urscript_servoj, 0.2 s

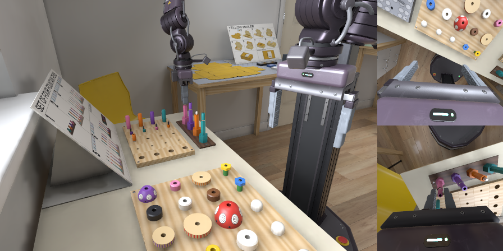R joints 51 81 -108 109 -36 -21 -39, 246 -377 826, 0 1 -100, 54 84 0, 19. L joints -4 -6 -4 106 -26 -104 29, 420 143 928, 0 0 -100, 0 -100 0, 110. Torso joints 874. Camera 856 304 1133, -61 -67 -42, -73 69 -3
servoj([0.8867, 1.4139, -1.8902, 1.9071, -0.6204, -0.3726, -0.6819]) # right
rq_move(210) # right
servoj([-0.0617, -0.1044, -0.0672, 1.8472, -0.4602, -1.8166, 0.5093]) # left
rq_move(0) # left
set_torso([0.874])

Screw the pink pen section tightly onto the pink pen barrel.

servoj([0.8910, 1.4155, -1.8994, 1.9130, -0.6118, -0.3831, -1.1743]) # right
